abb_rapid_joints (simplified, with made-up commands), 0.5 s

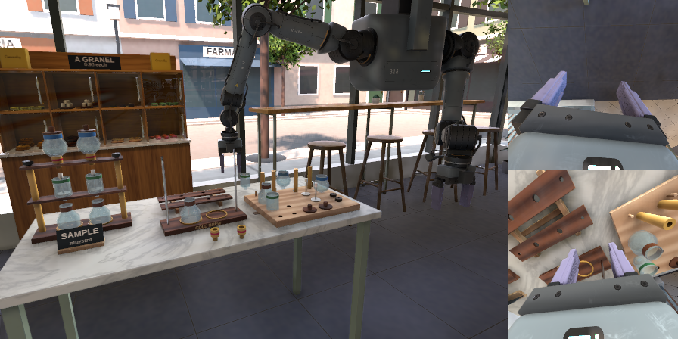R joints 2 109 -111 98 18 12 91, -69 -671 879, 0 0 -100, 8 100 0, 56. L joints 9 -7 -40 89 0 -101 40, 388 -50 837, 0 0 -100, 0 100 0, 94. Torso joints 494. Base. Camera 1110 -818 1181, -95 20 -25, 21 98 -2
T_ROB_R: MoveAbsJ [2.1,109.4,-111.2,98.1,18.4,11.6,91.2], v10, fine, tool0;
T_ROB_R: g_MoveTo 56.0;
T_ROB_L: MoveAbsJ [8.6,-7.3,-39.7,89.3,0.0,-100.6,40.3], v10, fine, tool0;
T_ROB_L: g_MoveTo 94.0;
Set_torso [493.8];
Set_base [0.0,0.0,0.0];

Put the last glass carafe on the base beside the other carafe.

T_ROB_R: MoveAbsJ [3.2,114.3,-105.2,119.5,10.9,-4.6,97.4], v300, fine, tool0;
Set_base [0.1,0.0,0.0];
